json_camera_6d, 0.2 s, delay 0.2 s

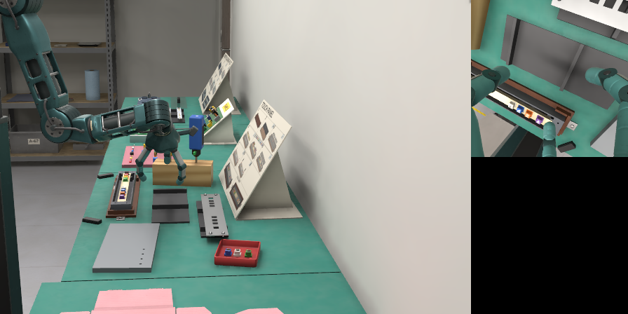R -206 43 1843, -5 83 56, -10 55 -83, 103, tips 0 -63 153, 51 29 153, -50 29 153. Base. Camera 638, 1 -97 -26
{"arm": {"position": [-0.206, 0.043, 1.843], "rotation": [0.994, 0.098, -0.049, -0.095, 0.550, -0.830], "gripper": 0.103, "thumb": [0.000, -0.063, 0.153], "index": [0.051, 0.029, 0.153], "middle": [-0.050, 0.029, 0.153]}, "base": [0.000, 0.000, 0.000]}

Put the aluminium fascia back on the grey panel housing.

{"arm": {"position": [-0.105, 0.067, 1.797], "rotation": [0.954, 0.133, -0.270, -0.300, 0.354, -0.886], "gripper": 0.092, "thumb": [0.000, -0.060, 0.153], "index": [0.047, 0.027, 0.152], "middle": [-0.045, 0.026, 0.152]}, "base": [0.000, 0.000, 0.000]}
